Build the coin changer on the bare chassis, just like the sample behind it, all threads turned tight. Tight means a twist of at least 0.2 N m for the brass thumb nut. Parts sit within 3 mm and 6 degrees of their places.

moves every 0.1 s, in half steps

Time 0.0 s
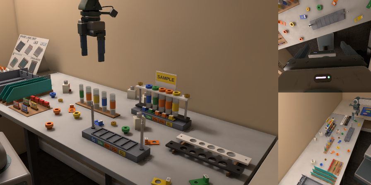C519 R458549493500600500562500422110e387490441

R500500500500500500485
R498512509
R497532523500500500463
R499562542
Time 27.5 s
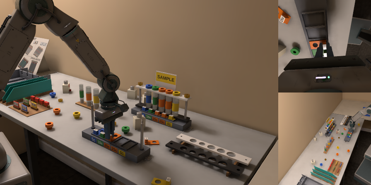C519 R472630494500600500437500422011e421505466

R500506500
R500506500
R500508500
hold
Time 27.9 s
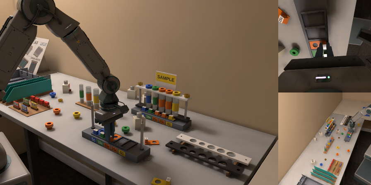C519 R472631494500600500437500422011e422506467

hold
R500500500
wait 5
R500500500500500500511
hold
hold
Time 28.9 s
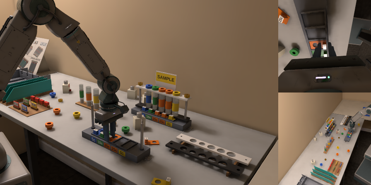C519 R472631494500600500437500422022e422506467

hold
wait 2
R503474500500502500500
R513448502500508500504
R546442512500530500500
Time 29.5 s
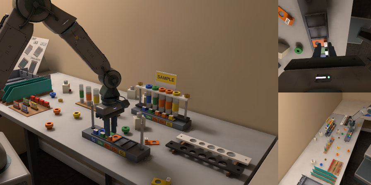C519 R474624494500600500433500425026e419504465

R580452520500552500505
R601472526500564500500
R602494525500566500500
R599526525500566500500
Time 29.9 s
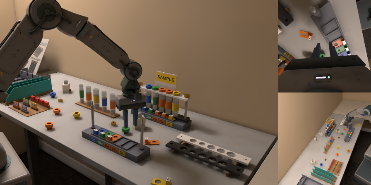C519 R495620500500600500407500464028e426511471

R593550523500562500500
R571556516500546500500
R546548509501530498500
R521526506501514498500
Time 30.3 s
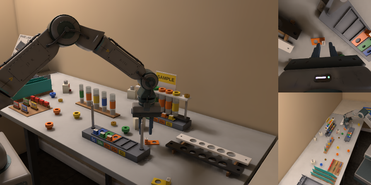C519 R508630503500600500400500494028e437525479

R506508502
hold
hold
hold
